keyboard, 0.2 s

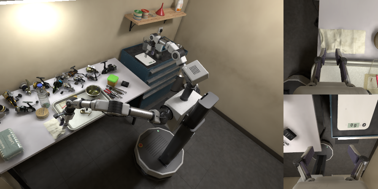R 276 941 1540, 0 100 0, 71 0 70, 96. L -354 1132 695, -30 90 -30, -71 0 70, 29. Camera 1940, 15 70 70, 98 -21 0

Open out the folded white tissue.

L> d12 r4 s13 i2 l2
